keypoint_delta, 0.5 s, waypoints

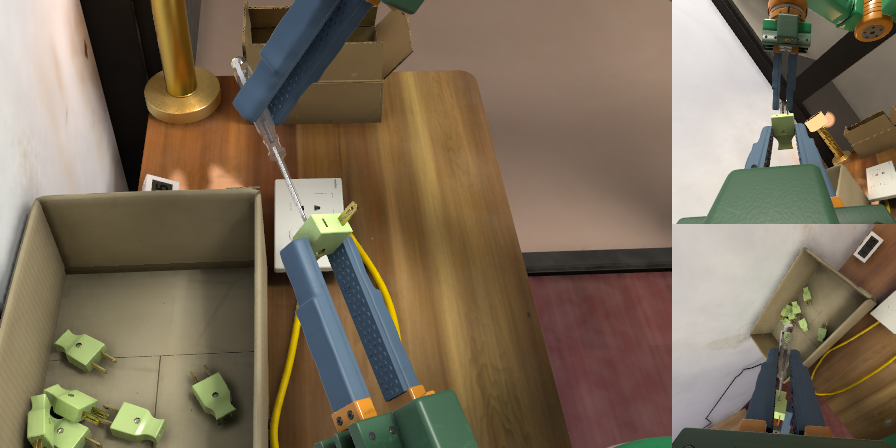R -40 339 398, -56 78 -27, 61 61 51, 12. L -3 380 303, -36 -32 88, 72 50 48, 25. Camera 642, 1 75 66, 100 -1 0

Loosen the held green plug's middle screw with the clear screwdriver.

R501499501509509504495495492 L500499500484468482516536519
